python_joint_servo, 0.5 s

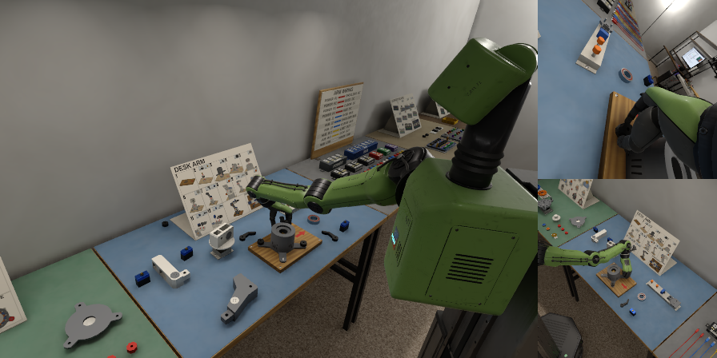R joints 38 36 34 -105 113, 395 -549 40, -10 17 -98, -84 -54 -1, 15, tips 15 26 125, 15 68 126, 6 45 69, -10 42 62. Torso joints 772. Base. Camera 312 532 826, 12 -88 -46, -98 -16 6
arm.servo_j([0.665, 0.621, 0.585, -1.832, 1.969])
arm.gripper.move(0.015)
arm.move_thumb(0.015, 0.026, 0.125)
arm.move_index(0.015, 0.068, 0.126)
arm.move_middle(0.006, 0.045, 0.069)
arm.move_ring(-0.010, 0.042, 0.062)
torso.move(0.772)
base.move(0.000, 0.000, 0.000)

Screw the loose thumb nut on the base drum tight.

arm.servo_j([0.665, 0.621, 0.586, -1.833, 1.969])
arm.gripper.move(0.003)
arm.move_thumb(0.001, 0.036, 0.124)
arm.move_index(0.029, 0.058, 0.125)
